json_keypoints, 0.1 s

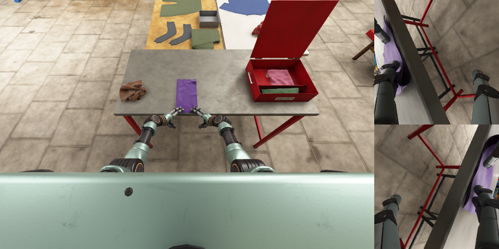R 578 -76 822, 53 47 -71, 53 47 71, 126, tips 0 -75 145, 12 75 146, -12 74 146. L 580 74 823, 52 -48 -71, -52 47 -71, 126, tips 0 75 146, 12 -74 147, -12 -74 147. Base. Head 0 63. Camera 117 0 1637, 45 0 -89, 0 -100 0
{"right": {"points": [515.4, -132.9, 907.4, 539.7, -110.5, 770.8, 617.3, -42.1, 874.0], "thumb": [0.0, -75.2, 145.2], "index": [11.5, 74.6, 146.3], "middle": [-11.5, 74.3, 146.3]}, "left": {"points": [516.8, 130.8, 907.4, 541.5, 108.2, 770.9, 617.9, 38.9, 874.5], "thumb": [0.0, 75.2, 145.9], "index": [11.5, -74.3, 146.7], "middle": [-11.5, -74.0, 146.6]}, "base": [0.0, 0.0, 0.000], "head": [0.001, 1.101]}

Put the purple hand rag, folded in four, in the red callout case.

{"right": {"points": [511.6, -131.9, 907.2, 535.7, -109.6, 770.6, 613.4, -41.0, 873.7], "thumb": [0.0, -75.3, 145.2], "index": [11.5, 74.3, 146.4], "middle": [-11.5, 72.9, 147.1]}, "left": {"points": [513.0, 130.9, 907.1, 537.5, 108.1, 770.7, 614.0, 39.0, 874.2], "thumb": [0.0, 74.5, 145.8], "index": [11.5, -74.5, 146.9], "middle": [-11.5, -73.9, 146.7]}, "head": [-0.001, 1.100]}
